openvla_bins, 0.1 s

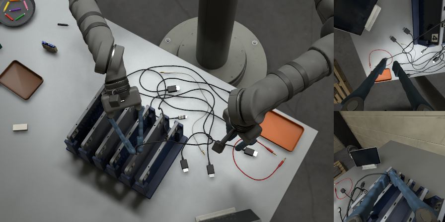R -84 101 1477, 26 94 21, -96 28 -6, 3. L 188 80 1490, 2 36 93, -62 -73 30, 20. Camera 2444, -2 -36 -93

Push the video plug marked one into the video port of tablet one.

128 127 126 128 128 128 0 128 128 128 128 128 128 41
